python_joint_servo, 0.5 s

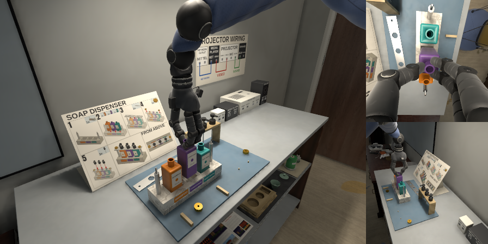R joints 126 -5 -109 96 -64 35 4, 624 256 1024, -3 -1 -100, -99 -15 4, 8, tips 0 -14 175, 15 16 177, -15 16 177. Torso joints 583. Base. Camera 165 552 1341, 77 -48 -42, -54 -84 -3
arm.servo_j([2.195, -0.079, -1.900, 1.679, -1.118, 0.609, 0.067])
arm.gripper.move(0.008)
arm.move_thumb(0.000, -0.014, 0.175)
arm.move_index(0.015, 0.016, 0.177)
arm.move_middle(-0.015, 0.016, 0.177)
torso.move(0.583)
base.move(0.000, 0.000, 0.000)

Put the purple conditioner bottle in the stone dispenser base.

arm.servo_j([2.160, -0.080, -1.912, 1.697, -1.105, 0.552, 0.090])
arm.gripper.move(0.000)
arm.move_thumb(0.000, 0.003, 0.167)
arm.move_index(0.015, 0.002, 0.171)
arm.move_middle(-0.015, 0.001, 0.171)
